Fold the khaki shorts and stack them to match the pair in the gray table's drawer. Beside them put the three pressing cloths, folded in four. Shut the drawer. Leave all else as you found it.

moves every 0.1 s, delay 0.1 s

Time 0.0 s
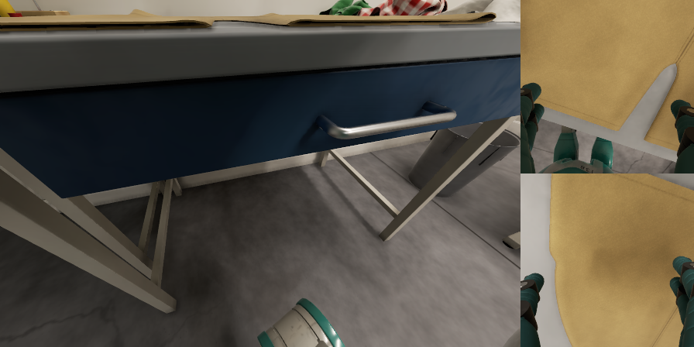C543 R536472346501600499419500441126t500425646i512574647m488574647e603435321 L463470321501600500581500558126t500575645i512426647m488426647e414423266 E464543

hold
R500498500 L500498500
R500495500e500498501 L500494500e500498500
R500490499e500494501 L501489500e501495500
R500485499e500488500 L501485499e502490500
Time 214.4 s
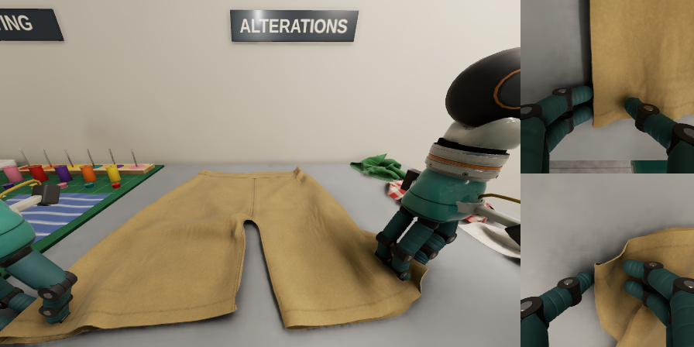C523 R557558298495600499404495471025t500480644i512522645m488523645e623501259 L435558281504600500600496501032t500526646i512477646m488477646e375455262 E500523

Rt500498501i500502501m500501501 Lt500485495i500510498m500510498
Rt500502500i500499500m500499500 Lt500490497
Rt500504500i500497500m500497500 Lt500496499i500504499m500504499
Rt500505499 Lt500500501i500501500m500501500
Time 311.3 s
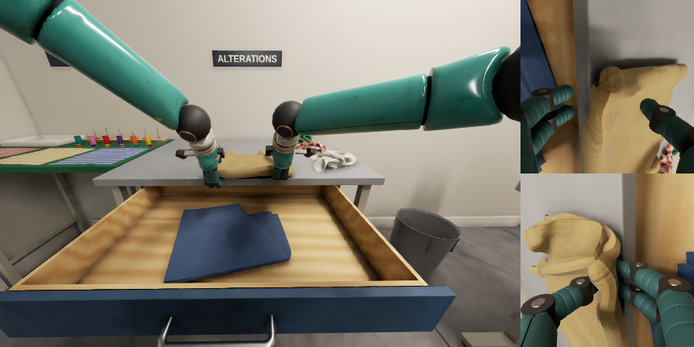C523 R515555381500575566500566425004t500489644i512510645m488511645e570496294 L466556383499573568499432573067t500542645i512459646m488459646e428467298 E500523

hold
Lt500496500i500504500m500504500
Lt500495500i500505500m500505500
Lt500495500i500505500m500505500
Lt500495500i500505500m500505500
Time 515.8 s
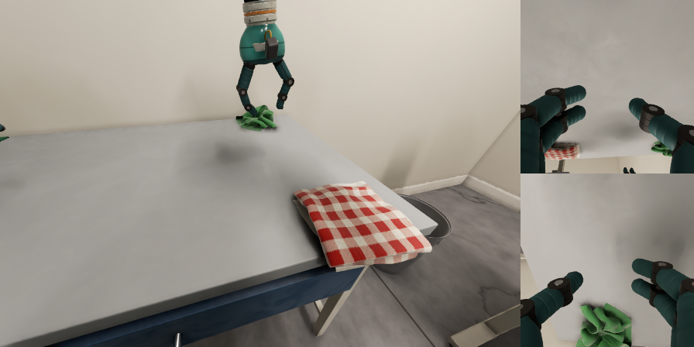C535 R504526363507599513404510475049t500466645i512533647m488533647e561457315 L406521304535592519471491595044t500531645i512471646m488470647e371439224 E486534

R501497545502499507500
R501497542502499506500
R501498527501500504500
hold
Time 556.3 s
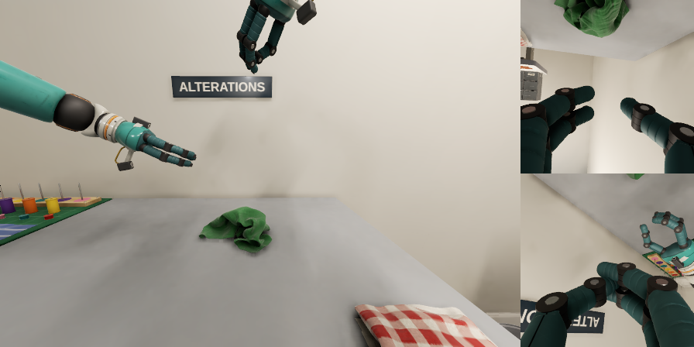C512 R496464352456573553434514426000t500505639i512498643m488496642e585446292 L457512358588541523475500597026t500522645i512479646m488479646e386463276 E500512

Rm500490495
Rt500510494i500489495m500491496
Rt500505497i500494497m500496498
R501506500499498498500t500501499i500498499m500499500 L500501499500501503500t500509500i500491500m500491500
R502517500498495494500t500485503i500513503m500515504 L499503498500501509500t500512500i500488500m500488500
R504526499496493492500t500472505i500525504m500529505 L499505497499502513500
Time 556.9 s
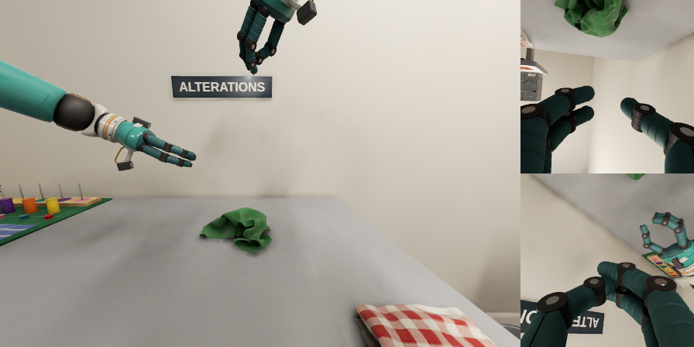C512 R496466352457575551436514425000t500504639i512500644m488496642e584447292 L457513358587544522476499597034t500526645i512476646m488475646e387461277 E500512

R505527499496492491500t500466506i500532504m500536506 L499506496499502515500
R505527500496492491500t500469506m500533505 L500506496499502515500
R504527500496492491500t500480501i500517500m500519501 L500505496499502515500
R503527500496492491500t500490500m500508500 L499505496499503515500
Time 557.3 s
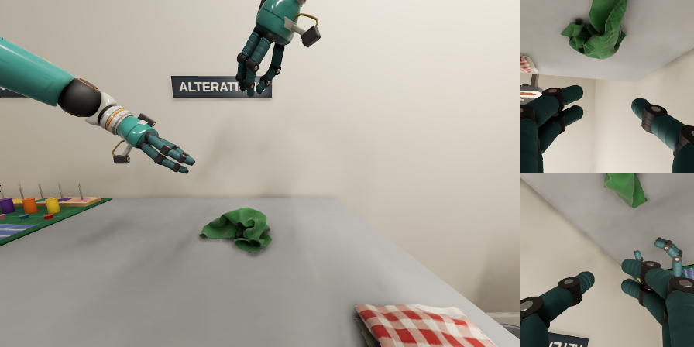C512 R498478352462583541447517417040t500472645i512529648m488529648e583451294 L456515356576562519479495598050t500534645i512468646m488467646e390453278 E500512

R503527499496492491500 L499505496499503514500
R504528499496492491500i500501500 L500506497499502514500
R504528499496492491500t500500501e493505503 L500506497499502515500
R504526500496492491500 L500505496499502515500
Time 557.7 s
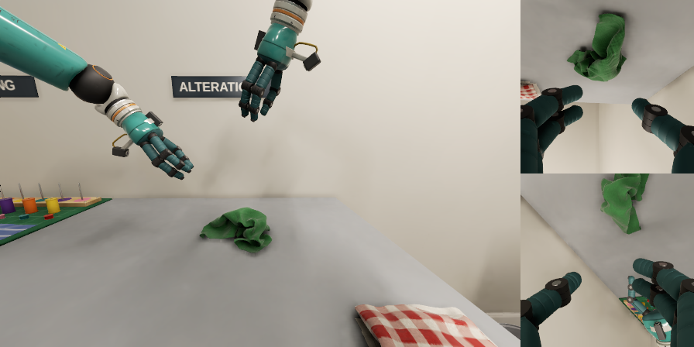C512 R500490351469590532461518410052t500465645i512534647m488534647e580455296 L456518354561577516484493598050t500534645i512467646m488467646e395446280 E500512

R504526499496492491500m500500499 L500505496500502515500
R504528499496492491500t500501500i500499499m500499499 L500506496500502515500
R504527500496492491500 L500506496499502514500
R504528500496492491500 L500506496499503514500e516491506
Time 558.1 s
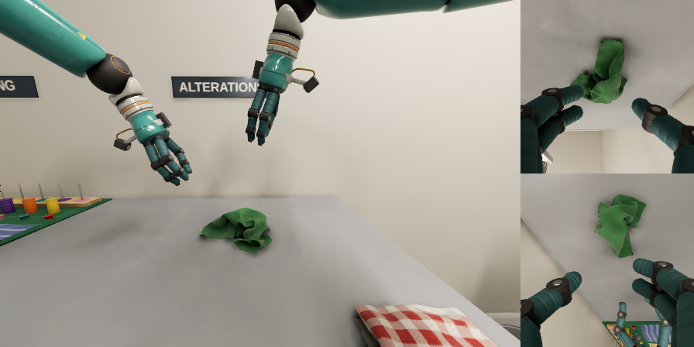C512 R502502350478595523475517405051t500465645i512533647m488533647e576458297 L455521352543589514489490599050t500534645i512467646m488467646e402439282 E500512

R503527499497492491500 L500506497499503515500e514497507
R503527499497492491500 L500506497499502515500e514498507
R504528499496493491500 L500507496499502515500e514497506
R504526499496493491500 L501505496500502514500e515496506
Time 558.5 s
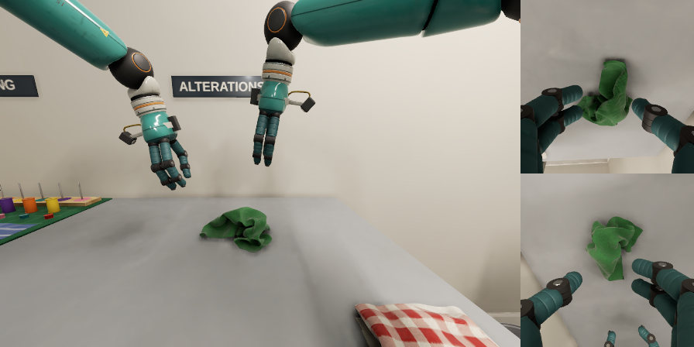C512 R504514350489598515489514402050t500466645i512533646m488533647e570462299 L454524351523597511495490599050t500534645i512467646m488467646e408437284 E500512

R504528499496492491500 L500507496499502514500e517498507
R503524499497494492500 L499508496499502512500e513503508
R501507500499497496500 Le505498501
hold
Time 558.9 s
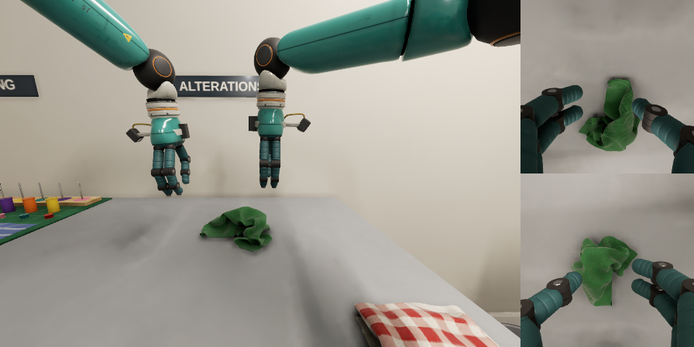C512 R505524349500600510500510400050t500466645i512533646m488533647e566465299 L454526349505599510500490599050t500534645i512467646m488467646e413436286 E500512

hold
R500500501
hold
hold
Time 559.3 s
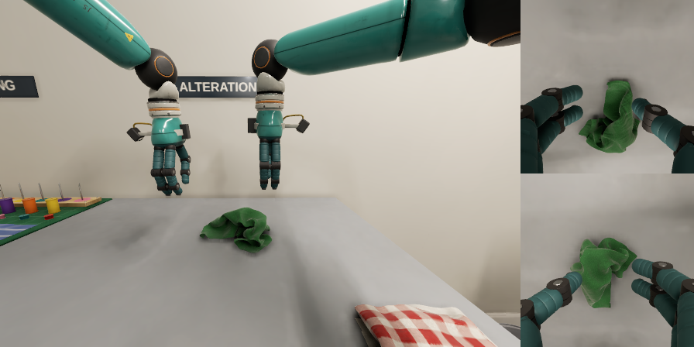C512 R505524349500600510500510400050t500466645i512533646m488533647e565466300 L454527349505599510499490599050t500534645i512467646m488467646e413437286 E500512

L500500501
hold
hold
hold
E500508
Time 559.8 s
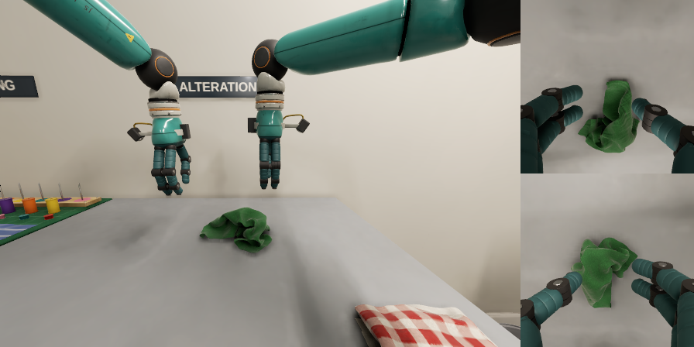C512 R505524349500600510500510400050t500466645i512533646m488533647e565466300 L454527350505599510499490599050t500534645i512467646m488467646e413437286 E500512

E500527
E500549
E500557
E500545
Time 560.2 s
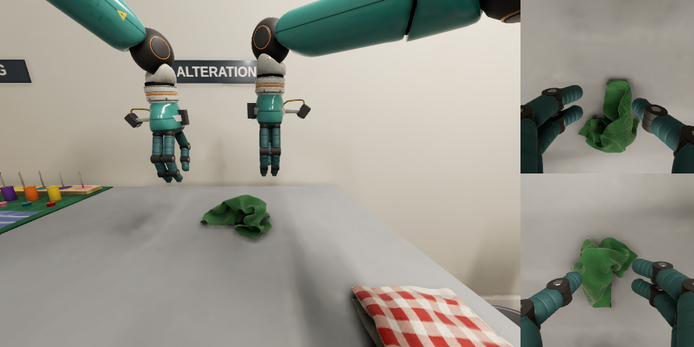C519 R505521349500600510500510400050t500466645i512533646m488533647e565463299 L454524349505599510499490599050t500534645i512467646m488467646e413434286 E500519

hold
hold
hold
hold
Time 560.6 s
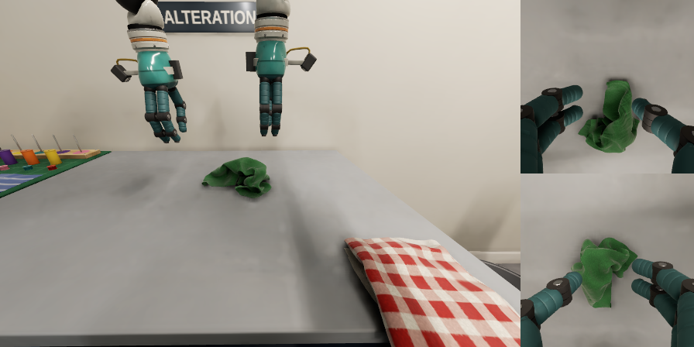C526 R505519349500600510500510400050t500466645i512533646m488533647e565460300 L454521349505599510499490599050t500534645i512467646m488467646e413431286 E500526

hold
hold
R507501496500500506500t500502500i500499500m500499500 L505509503498500501500t500498500i500502500m500502500
R515501493499499513500t500504500i500497500m500497500 L510518506496500502500t500496500i500503500m500503500
R520501492498499515500t500503500i500498500 L513522508496500502500t500497500
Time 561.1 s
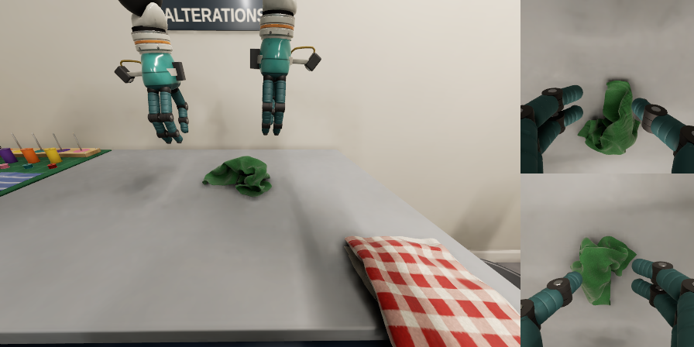C526 R508519348491599509500509400048t500467645i512532646m488532647e574462299 L456525351504600507499493600047t500533645i512469646m488468646e417435289 E500526

R518500492498499515500t500506499i500496499m500495499 L512521508497500501500t500495499i500504499m500504499
R517500491499499515500t500502500i500498500m500498500 L510521507496500501500t500486497i500511498m500511498
R517500491499499515500t500505500i500497500m500497500e539509485 L510521507496500502500t500496500i500504500m500504500
R517500491498499514500t500500501m500499501 L511520507497500502500t500498501i500503501m500503501
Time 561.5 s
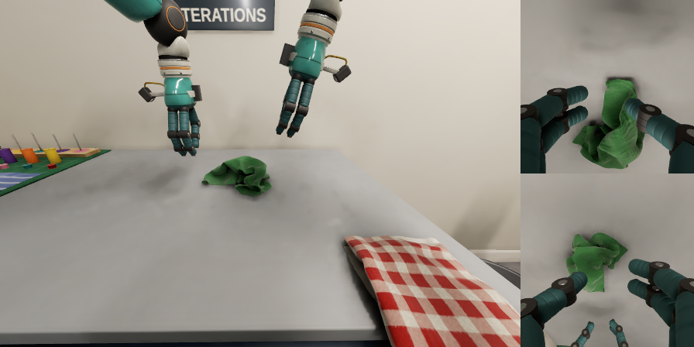C526 R515519344469595507499507400040t500471645i512529646m488529646e592466293 L461534354502600501500499600030t500523644i512476645m488476645e425444295 E500526

R518500491498499514500t500504500i500497500m500497500 L509519507497500501500t500499501i500501501m500501501
R518502491498499515500t500500501m500498500 L506517505498500501500t500492498i500506499m500506499
R517501492499499515500t500504499i500498500m500497499 L505514504499500501500t500498500i500502500m500501500
R517501491499499515500t500501500m500498500 L504511503499500500500t500503501i500499501
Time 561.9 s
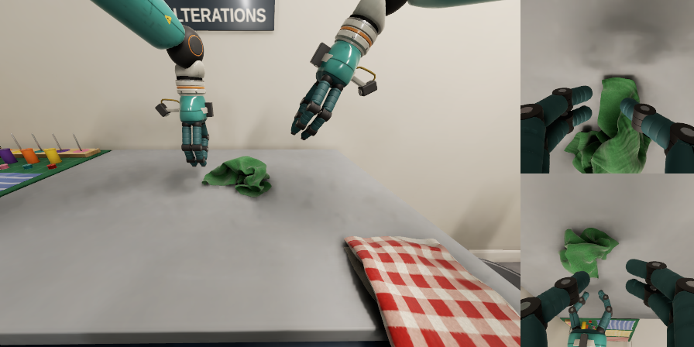C526 R522519340449586505499505400036t500474646i512526646m488526646e606472285 L464542356500600498500502600024t500520644i512479646m488478646e431452298 E500526

R517501491498499514500t500504499i500499500m500498500 L503511502i500498501m500498501
R517501492498499514500t500501500i500498500 L502511502
R517501492499499515500t500504499m500498500 L502511501499500500500
R517502491499499515500t500509498i500493499m500493499e520513479 L502511502
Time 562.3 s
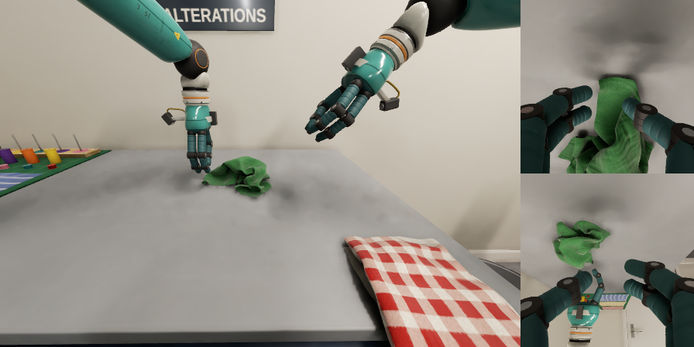C526 R529519336431573502500502400031t500476645i512525646m488524646e616479276 L465547357500600496500504600031t500524646i512477647m488476647e434457298 E500526

R517502491498500515500t500499500i500499500m500500501e517512480 L502510502
R517502491498500515500t500504499i500497499m500496499 L502511501
R516501492499499513500t500497501i500499501m500500501 L502509502499500500500
R510502495499499508500t500503500i500499500m500497499
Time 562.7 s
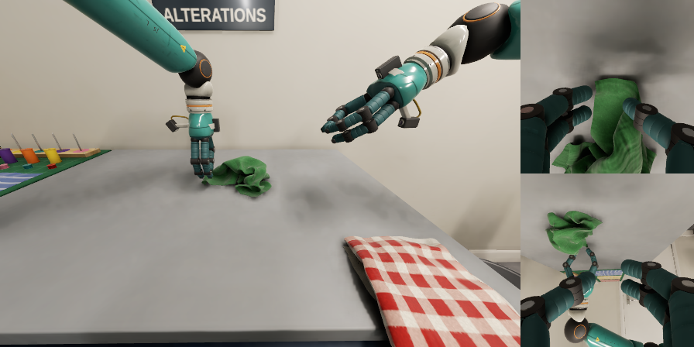C526 R536519332417556500500500400024t500480644i512521646m488521646e622484268 L466551357500600495500505600031t500525646i512477647m488476647e436461299 E500526

Rt500506498i500496499m500494498
Rt500498501i500500501m500501500 L500499501
R499500500m500502501
hold
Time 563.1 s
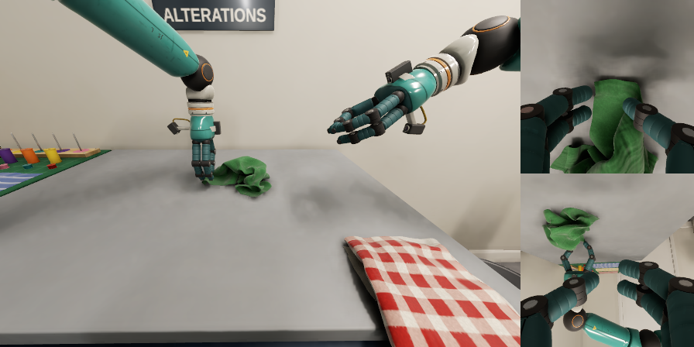C526 R537519332416554500500500400023t500480645i512521646m488519646e623485267 L466552357500600495500505600031t500525646i512477647m488476647e436462299 E500526

L500500500
L500501500
L499506501
L500511501
L500510500
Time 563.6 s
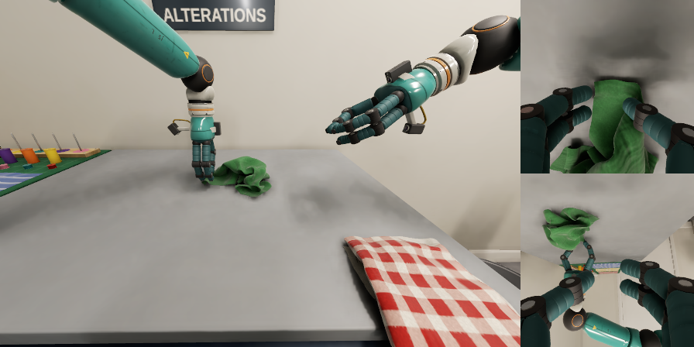C526 R537519332416554500500500400026t500478645i512521647m488520647e623485267 L466554358500600495499505600031t500525646i512477647m488476647e437464299 E500526

L500507500
L500505501
L501505500
hold
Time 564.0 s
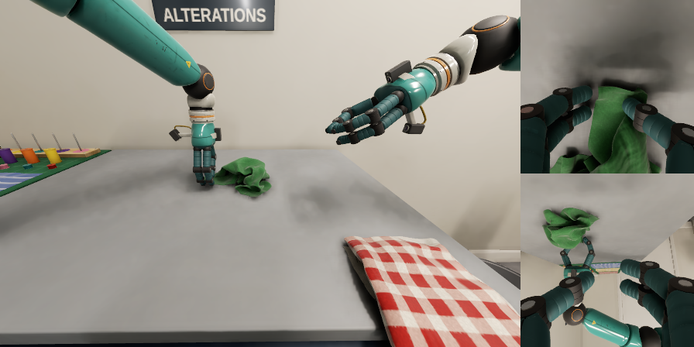C526 R537519332416554500500500400026t500478645i512521647m488520647e623485267 L466556358500600495499505600030t500524645i512477647m488476647e438466299 E500526

L500504499
hold
Lt500503501
Lt500502501i500501500
Lt500498500i500504499m500503499
Lt500492498i500507498m500507498
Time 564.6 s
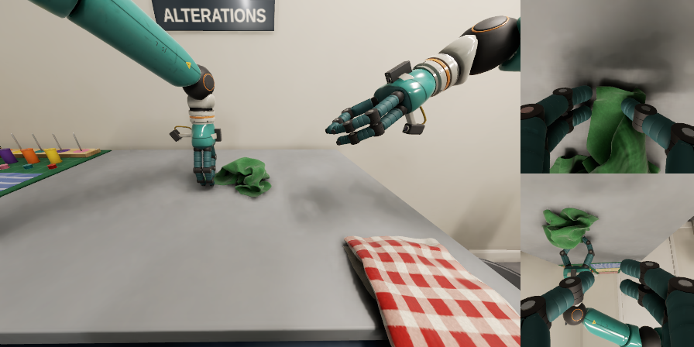C526 R537519332416554500500500400026t500478645i512521647m488520647e623485267 L466556358501600496499504600028t500522645i512478647m488477646e437466300 E500526

Lt500484495i500513496m500513496
Lt500478491i500518494m500518494
Lt500487495i500511496m500511497
Lt500497500i500504500m500505500
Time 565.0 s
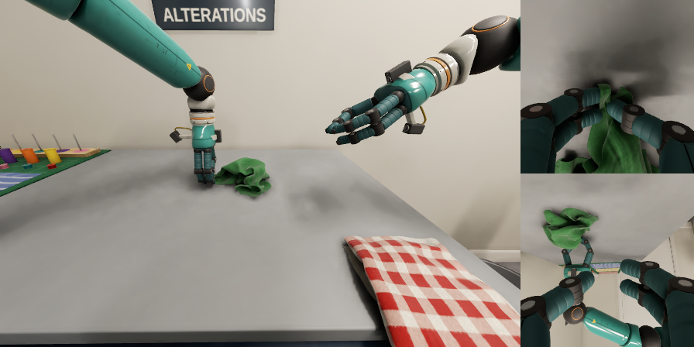C526 R537519332416554500500500400026t500478645i512521647m488520647e623485267 L466557358500600495499505600000t500504638i512492642m488492642e438466299 E500526

Lt500503503i500500501m500499502
Lt500504504i500499502m500498502
Lt500506503i500497502m500496502
Lt500507503i500496502m500495502
Lt500508503i500495502m500495502
Lt500506503m500496502
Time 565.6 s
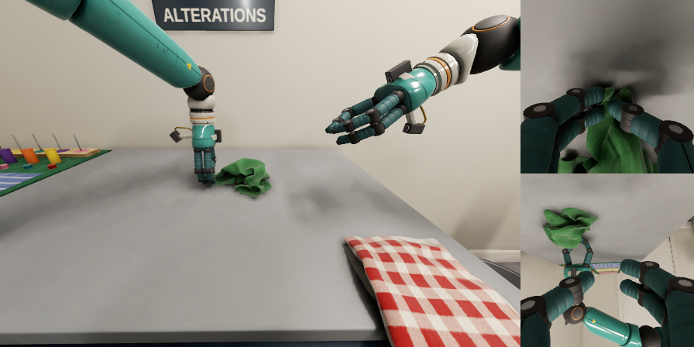C526 R537519332416554500500500400026t500478645i512521647m488520647e623485267 L466557358500600495499505600004t500510643i512489645m488489645e438466299 E500526

Lt500499501i500502500m500501500
Lt500492497i500508497m500507497
Lt500487494i500513495m500512495
Lt500486493i500513494m500512495
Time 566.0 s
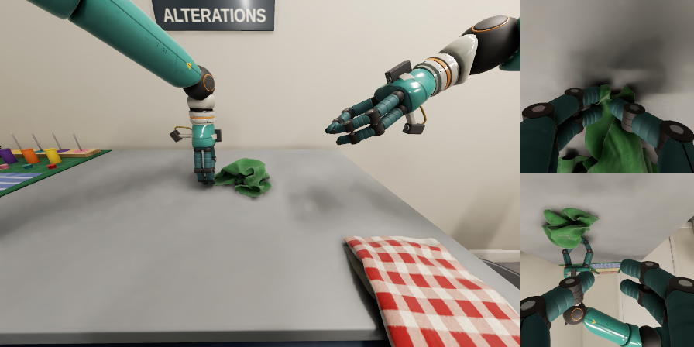C526 R537519332416554500500500400026t500478645i512521647m488520647e623485267 L466557358500600495499505600000t500505641i512493644m488493643e438466299 E500526

Lt500488494i500511495m500510496
Lt500487493i500513494m500509497
L500501500t500485492i500515493m500509496
Li500516493m500510496
hold
Lt500485491
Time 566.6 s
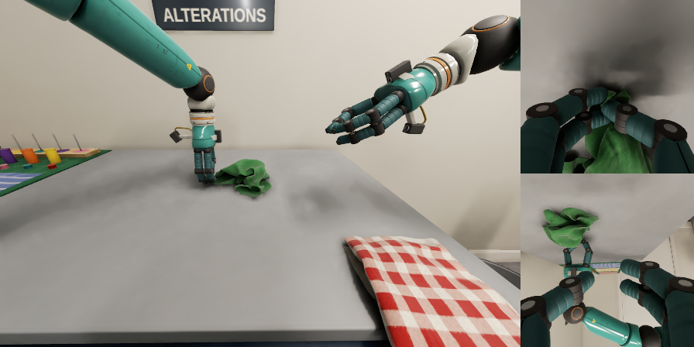C526 R537519332416554500500500400026t500478645i512521647m488520647e623485267 L466557358500600495499505600000t500503641i512493644m488498642e438466299 E500526

Lt500484491i500517492m500510495
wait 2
L502494500i500518492
L503487500501500500500m500511495
L504481500t500484490
L504479499501498500500
